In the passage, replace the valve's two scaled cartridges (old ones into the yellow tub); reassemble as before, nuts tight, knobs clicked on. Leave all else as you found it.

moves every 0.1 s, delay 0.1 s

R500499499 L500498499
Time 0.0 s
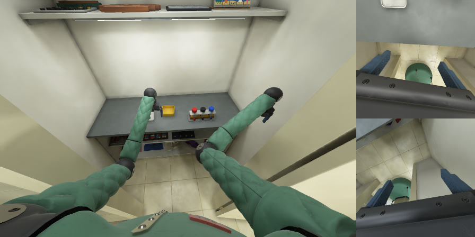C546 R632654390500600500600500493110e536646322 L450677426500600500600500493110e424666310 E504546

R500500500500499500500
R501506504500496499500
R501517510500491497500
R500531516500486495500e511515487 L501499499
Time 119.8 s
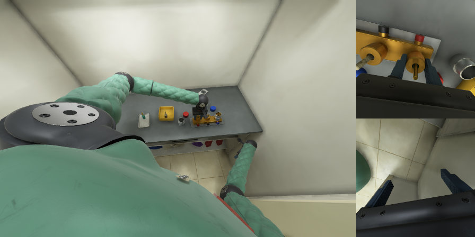C556 R641779338500600500578500562110e565675248 L540706388500600499400500508039e421608386 E534555

L500499500500548500500
L500499500500531500500
hold
hold
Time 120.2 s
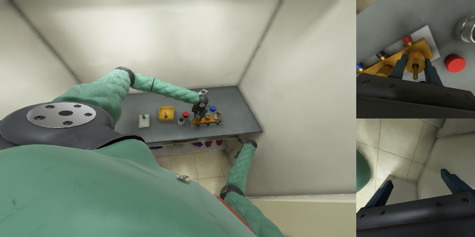C556 R641779338500600500578500562110e565675249 L540706388500600499420500560039e422604388 E534555

hold
L500498499500500500500
hold
hold
hold
L500498498500500500500
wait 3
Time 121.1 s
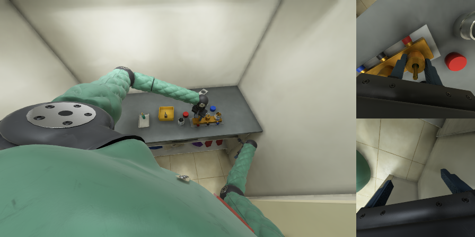C556 R641779337500600500578500562110e564675248 L539706388500600499420500560039e422604387 E534555

L500498499500500500515
hold
hold
hold
hold
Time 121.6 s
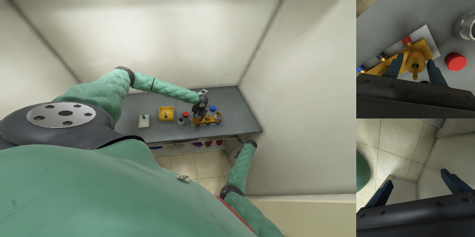C556 R641779338500600500578500562110e565675248 L539706388500600499420500561054e422604388 E534555

L500499499500486500500
L501499499500465500500
L501499499500452500500
L500499498501448500500
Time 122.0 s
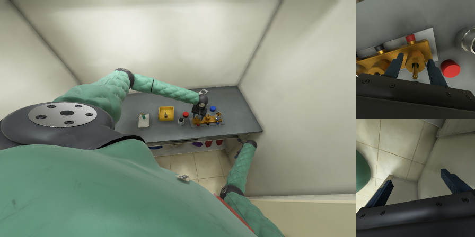C556 R641779338500600500578500562110e565675248 L540706388500600499405501531054e421606386 E534555

L500499499501449500500
L500499499500448500500e501514493
L500499499500448500500
L501498499500447500500
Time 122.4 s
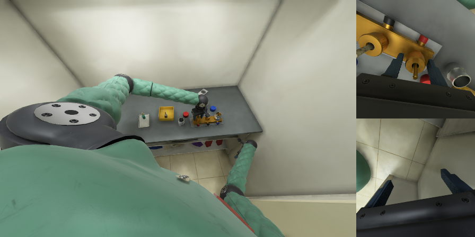C556 R641779338500600500578500562110e565675248 L540706389501600500414501448054e419613382 E534555

L500499498500447500500
L500498498500448500500
L500498498500448500500
L501499499500447500500e503516490
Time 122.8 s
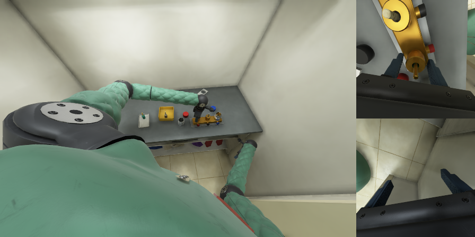C556 R641779338500600500578500562110e565675248 L539706388501600500476500403054e417621377 E534555

L501499499500448501500
L501498499500449500500
L500499498500449500500
L499499499501447500500
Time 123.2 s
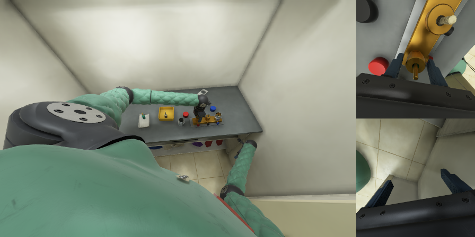C556 R641779338500600500578500562110e565675248 L540707388500600500550500413054e416628372 E534555

L500498498501448500500e504518488
L500498498500448500500
L500499499500449500500
L500499499500448500500
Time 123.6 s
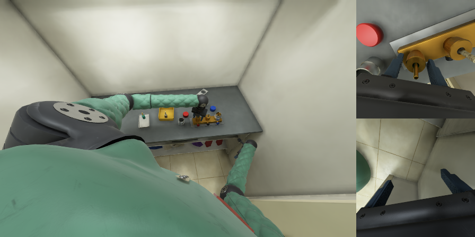C556 R641779338500600500578500562110e565675248 L539706389500600500596500473054e416636366 E534555

L501499498500448500500
L500499499500447500500e508521482
L500499499501448500500
L500498499501447501500
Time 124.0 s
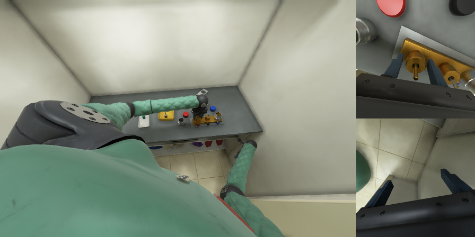C556 R641779338500600500578500562110e565675249 L539707389500600500588500547054e417645357 E534555

L501498498500448500500e511524479
L501498498500449500500
L500499499501449500500
L500499499501448500500e515523474
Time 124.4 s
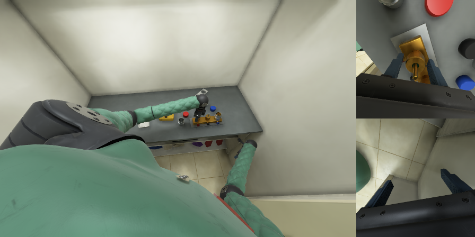C556 R641778338500600500578500562110e565675249 L540706389500600499539501592054e419652350 E534555

L500499498500461500500
L500498498500483501500
hold
L501498499501500500500
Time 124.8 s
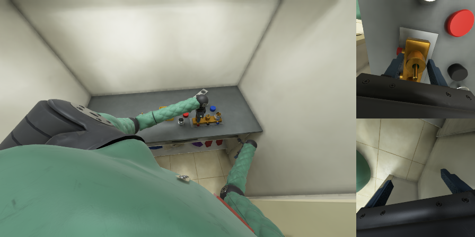C556 R641779338500600500578500562110e565675249 L539706389499600499495501600054e423660342 E534555

hold
hold
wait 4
L501499499500500500460
L501498498500500500460
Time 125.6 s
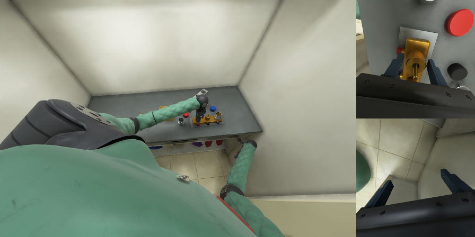C556 R641779338500600500578500562110e565675249 L539706389500600500495500600054e423660341 E534555

L500498498500500500460
hold
L500499498500500500461
hold
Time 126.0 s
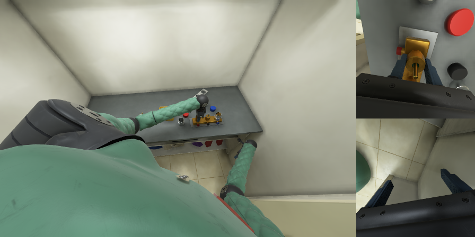C556 R641779338500600500578500562110e565675249 L540706389500600500495500600039e423660341 E534555

L500499498500505500500
L500499498500524500500
L500499499500542500500e495479526
L500499499500551500500
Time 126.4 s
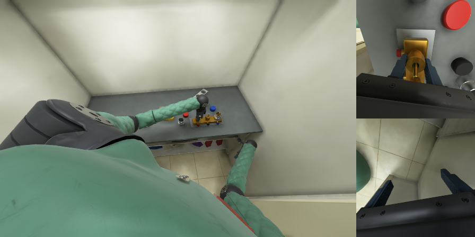C556 R641779338500600500578500562110e565675249 L540706389500600500527500596039e421656347 E534555

L500499499500552500500
L500499499500552500500
L500499499500552500500e498476527
L500499499500552500500
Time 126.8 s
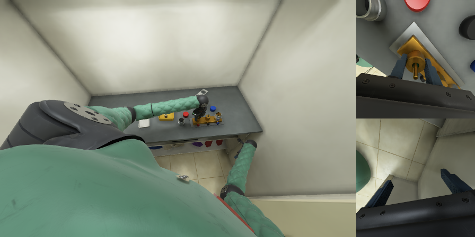C556 R642779338500600500578500562110e565675249 L540706389500600500586500550039e418645358 E534555

L500499499500553500500
L500499499500553500500
L500499499500551500500
L501499499500551500500e504479519
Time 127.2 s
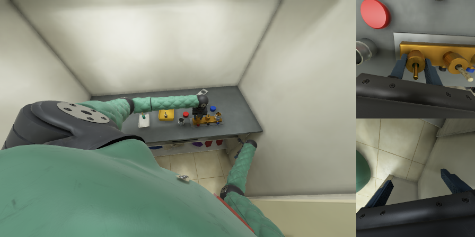C556 R642779338500600500578500562110e565675249 L540706388500600500599500485039e417638364 E534555

L501499499500552500500
L501499499500553500500
L501499499500552500500
L501499499500552500500
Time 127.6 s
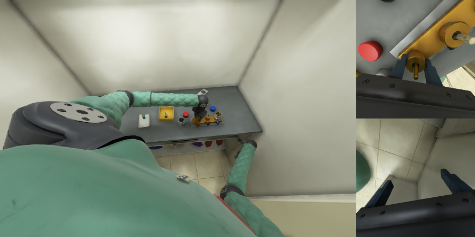C556 R642779338500600500578500562110e565675249 L540707388500600500561500420039e417630371 E534555

L501499499500553500500e507482515
L501499499500553500500
L501499499500552500500
L501499499500553500500
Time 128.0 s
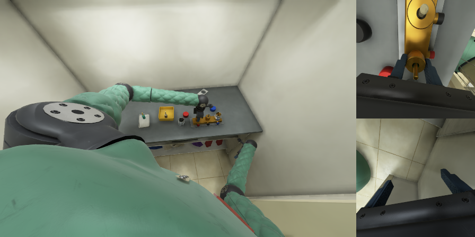C556 R642779338500600500578500562110e565675249 L540707388500600500478500402039e418621378 E534555

L501499499500552500500
L501499498500553500500e508485511
L501499498500553500500
L501499498500553500500
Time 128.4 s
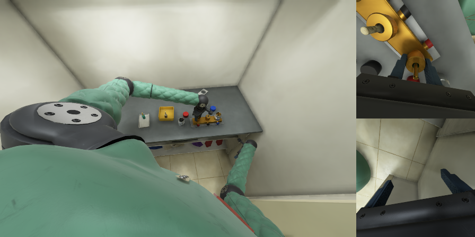C556 R642779338500600500578500562110e565675249 L540707388500600500416500446039e419614382 E534555

L501499498500551500500
L501499498500551500500
L501499498500552500500e510486510
L500499498500552500500
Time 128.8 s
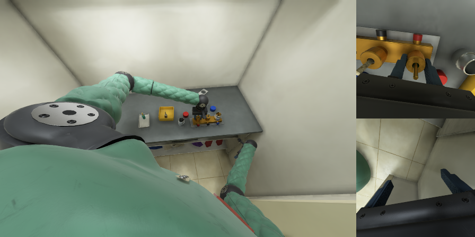C556 R642779338500600500578500562110e565675248 L540707388500600500400500509039e421610385 E534555

L500499498500548500500
L500499498500529500500
hold
hold
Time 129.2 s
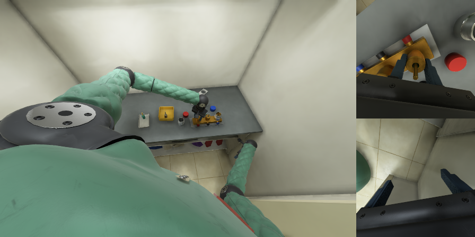C556 R641779338500600500578500562110e565675248 L540706388500600500420500560039e422604388 E534555

L500499498500500500515
hold
hold
hold
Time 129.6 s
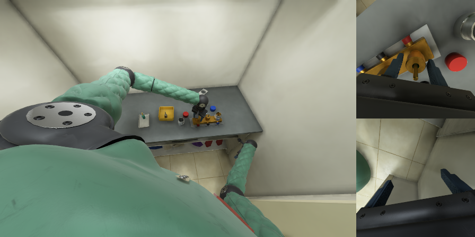C556 R641778338500600500578500562110e564675248 L540707388500600500420500560054e423604388 E534555

hold
L500499499500486500500
L500499499500463500500
L500498499500449500500
L500498499500445500500e500515492
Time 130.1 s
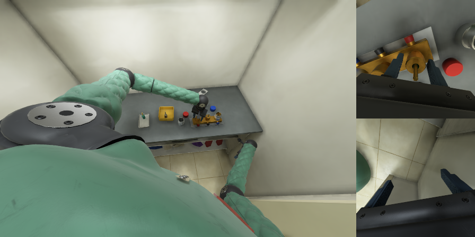C556 R641778338500600500578500562110e564675248 L540707388500600499404500529054e421608385 E534555

L501498499500444500500
L501499499500443500500
L500499498501444500500
L500499499501443500500e500517491
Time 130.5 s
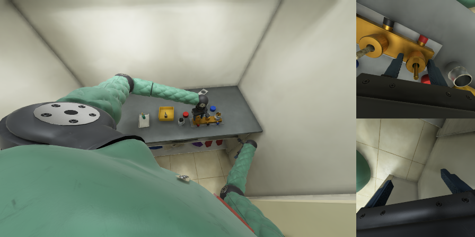C556 R641779338500600500578500562110e565675248 L540707388501600499409500459054e419613383 E534555

L500498499500443500500
L501498499500443500500
L500499498500443500500
L501499498500444500500
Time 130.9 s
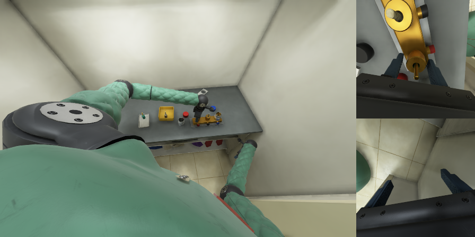C556 R641779338500600500578500562110e565675248 L540706388501600500480500402054e417622377 E534555

L500499499500444500500e503518488
L500498499500443500500
L500498499500443500500
L500499498500444500500
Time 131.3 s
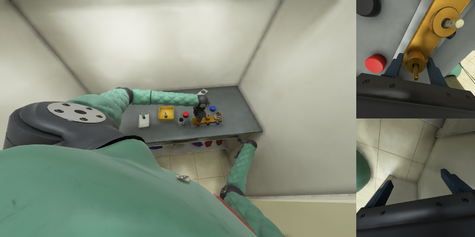C556 R641779338500600500578500562110e565675248 L540707388501600500559500420054e416630371 E534555

L500499498500445500500e505520486
L500499498500444501500
L501498499501443501500
L501499499501445500500
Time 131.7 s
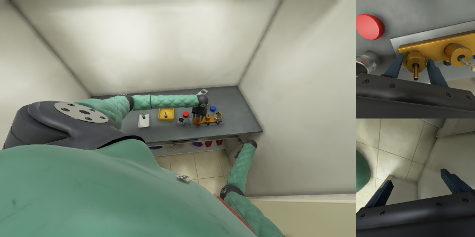C556 R641779338500600500578500562110e565675248 L540707388500600500599500488054e417639364 E534555

L500499499501444500500e507523480
L500499498500444500500
L500498498500443500500
L500499498501445500500e512525476
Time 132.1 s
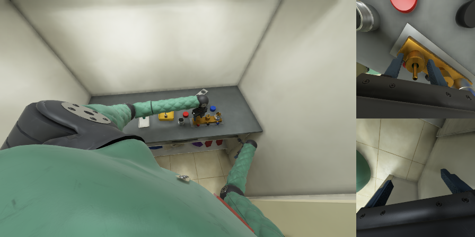C556 R641779338500600500578500562110e565675249 L540707388500600500575501566054e419649354 E534555

L500499499501444500500
L501499499500444500500
L500498498500459500500e514518480
L500498498501481501500
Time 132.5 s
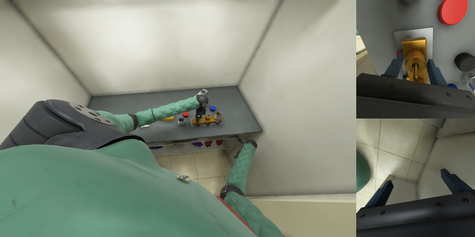C556 R641779338500600500578500562110e565675249 L540707388500600499504501600054e422659342 E534555

hold
hold
L500499499500501500460
L500498499500501500460
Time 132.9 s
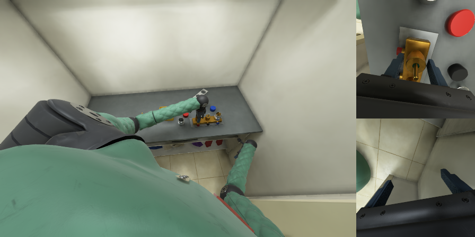C556 R641779338500600500578500562110e565675249 L540707388499600500495500600054e423659342 E534555

L500498499500500500460
L501498499500500500461
hold
L501498499500514500500
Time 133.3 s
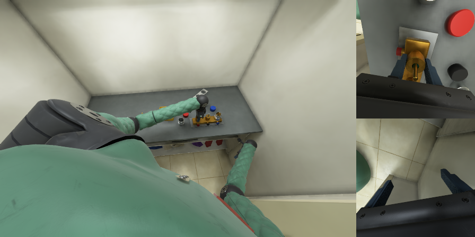C556 R641779338500600500578500562110e565675249 L539707389499600500495500600039e423659342 E534555

L501498499500534500500
L501498499500547500500e494477528
L501498499500551500500
L501498499500552500500
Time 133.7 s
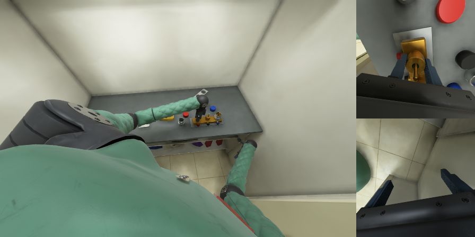C556 R642779338500600500578500562110e565675249 L540707389499600500537500593039e420654349 E534555

L501498499500553500500e497476526
L501498499500553500500
L500498499500553500500
L500498499500553500500
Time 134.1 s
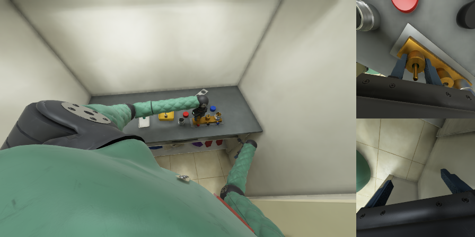C556 R642779338500600500578500562110e565675249 L540707389500600500594500533039e417642361 E534555

L500498499500554500500e502478521
L501498499500552500500
L501498499500552500500
L501498499500552500500
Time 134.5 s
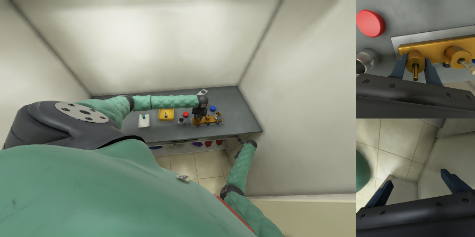C556 R642779338500600500578500562110e565675249 L540707388500600500594500466039e417635367 E534555

L501498499500552500500e505481517
L501498499500553500500
L501498499500553500500
L501498499500553500500
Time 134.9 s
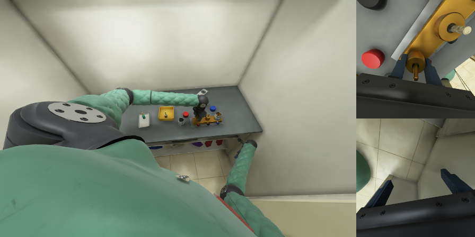C556 R642778338500600500578500562110e565675249 L540707388500600500544500410039e417626374 E534555

L500498499500552500500
L500498499500553500500e508483513
L501498499500553500500
L501498499500552500500
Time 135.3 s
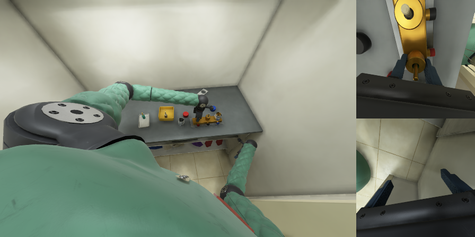C556 R642779338500600500578500562110e565675249 L540707388500600500460500408039e418618380 E534555

L500498499500553500500
L500498499500481500500
hold
hold
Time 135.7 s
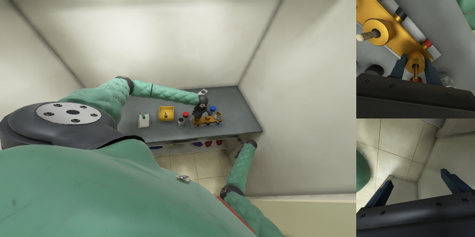C556 R641779338500600500578500562110e564675248 L540707388500600499436500423039e418617380 E534555

hold
hold
L500499498501505501500
L500499498501512501500
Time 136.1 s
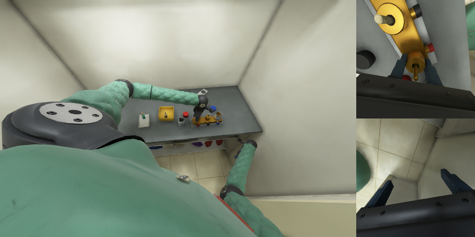C556 R641779338500600500578500562110e565675248 L540707388501600500448500414039e418618379 E534555

L500499498501517500500
L500498499500517500500e506494505
L500498499500511500500
hold
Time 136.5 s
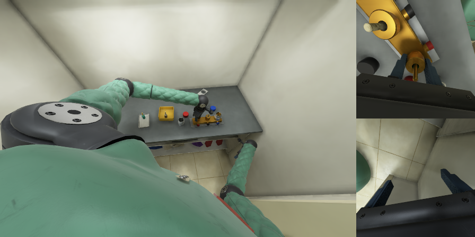C556 R641779338500600500578500562110e565675248 L540707388500600500434500425039e419616381 E534555

L500498498500504500500
hold
hold
L500498498500502500515
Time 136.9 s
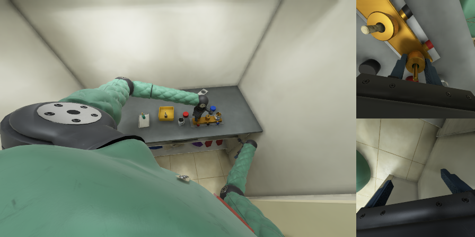C556 R641779338500600500578500562110e565675248 L540707388500600500431500428039e419615381 E534555

hold
hold
hold
L500496499501503500500
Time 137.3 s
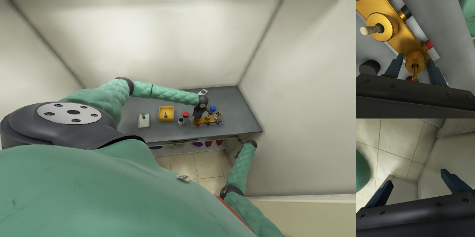C556 R641779338500600500578500562110e565675248 L540707388500600500430500428054e419615381 E534555

L501482499501509500500
L502465500500515500500
L509454501500518500500
L519453501500519500500
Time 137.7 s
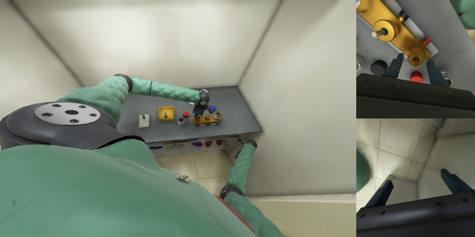C556 R642779338500600500578500562110e565675248 L541695388500600501418501443054e418610384 E534555

L535464502500520501500
L546480504500520501500
L542498503500519500500
L528509502500517500500e533502504
